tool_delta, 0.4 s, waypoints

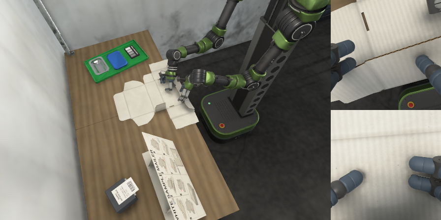R -64 1105 857, -43 90 -10, -33 -6 94, 50, tips 0 -34 131, 12 33 132, -12 32 132. L 50 1051 745, -43 89 -15, 6 19 98, 73, tips 0 45 146, 12 -45 147, -12 -44 147. Base. Camera 1114, -4 86 52, 100 5 0

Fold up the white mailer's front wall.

R493499511498499499512t500489502i500500500m500506502 L481510477507511511496t500495500i500500500m500500500 B500500500
